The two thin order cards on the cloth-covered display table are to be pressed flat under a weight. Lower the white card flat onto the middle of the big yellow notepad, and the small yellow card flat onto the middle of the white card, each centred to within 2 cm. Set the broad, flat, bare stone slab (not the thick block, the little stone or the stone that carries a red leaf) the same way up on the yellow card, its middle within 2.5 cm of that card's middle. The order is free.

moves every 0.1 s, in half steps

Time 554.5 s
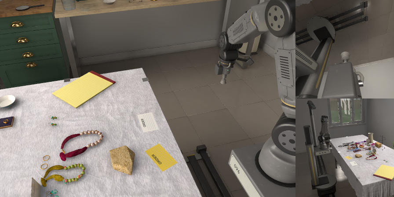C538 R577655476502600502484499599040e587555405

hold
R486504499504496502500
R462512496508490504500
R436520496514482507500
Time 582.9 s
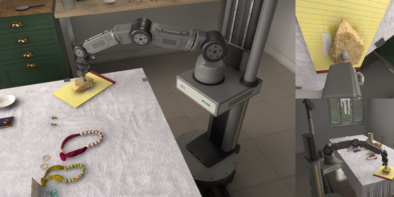C538 R403699548484599503406484530000e490617525

R500522500500500492500
R500514498500500494500
R500510500498500494530
R502506500
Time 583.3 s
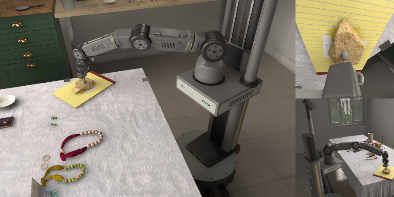C538 R403701548489599502405489530000e489624527

hold
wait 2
R500500500
hold
hold
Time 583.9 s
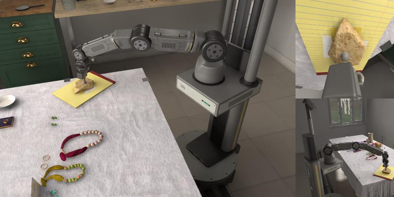C538 R403702548489599502405489530040e489625527

R500480500502500504500
R504458500503500510500
R518434497503500518500
R530418494503500522500
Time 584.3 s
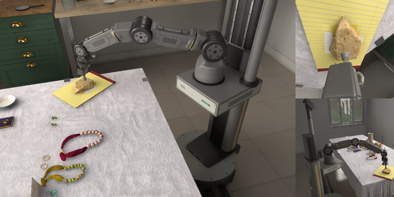C538 R405693548482598503406481530040e491610524

R546414491503500524500
R555424489505500522500
R552444491505500516500
R538466494503500512500
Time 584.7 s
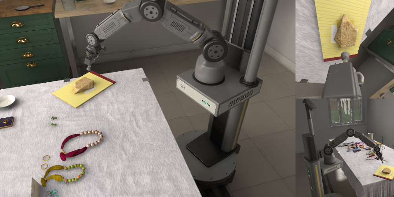C538 R415676546465594506411465529040e503585520

R520484497
hold
hold
hold
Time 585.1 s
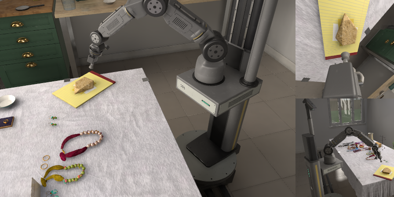C538 R418674545463593507412463529040e506581520

hold
hold
hold
hold
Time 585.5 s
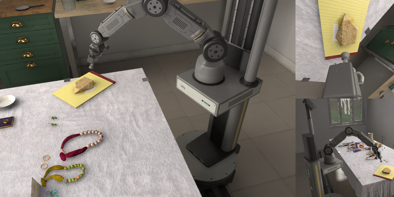C538 R418674545463593507412463529040e506581520

hold
hold
hold
hold
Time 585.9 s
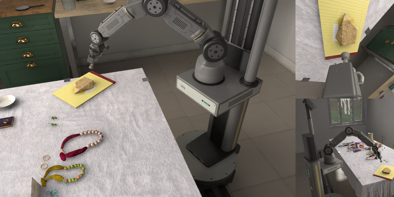C538 R418674545463593507412463529040e506581520

done
